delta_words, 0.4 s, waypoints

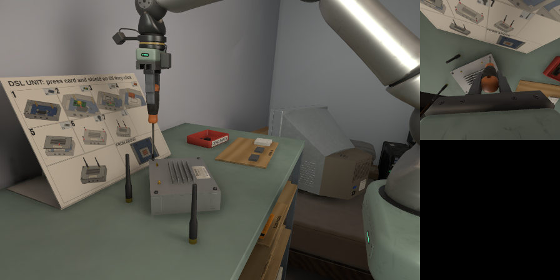R -143 103 732, 0 100 0, 10 0 99, 31. Base. Camera 322, 1 28 96, 100 -4 0

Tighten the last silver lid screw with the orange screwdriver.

R left 2 down 3 near 1 cw 54 close 9
